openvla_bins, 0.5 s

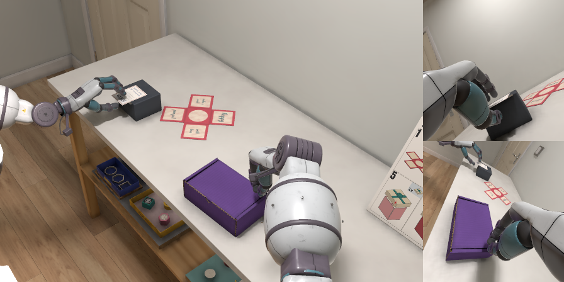R 128 123 1257, -2 73 68, -28 -66 70, 0, tips 21 50 153, 30 65 154, 6 63 154. L -324 -145 1650, 65 11 75, -44 86 26, 32, tips 21 -32 153, 30 -84 155, 6 -84 154. Base. Camera 1034, 0 -76 -64

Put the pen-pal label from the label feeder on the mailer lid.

128 128 128 128 128 128 0 128 128 128 128 128 128 128 128 128 130 127 130 128 128 128 39 128 124 128 128 135 128 128 134 128 128 128 128
